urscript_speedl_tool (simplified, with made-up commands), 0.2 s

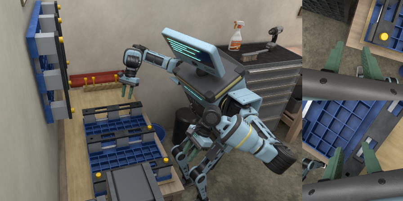R -108 776 1187, -15 93 -33, -90 1 43, 33. L 194 745 703, -34 93 -15, -39 0 92, 33. Base. Camera 974, 3 56 83, 100 -5 0

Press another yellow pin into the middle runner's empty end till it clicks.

right: speedl(in_tool([-0.099, 0.210, -0.031, -0.10, 0.16, 0.20]), a=5)
right: rq_move(177)
left: speedl(in_tool([0.000, 0.000, 0.000, 0.00, 0.00, 0.00]), a=5)
left: rq_move(178)
set_base([0.000, 0.000, 0.00])
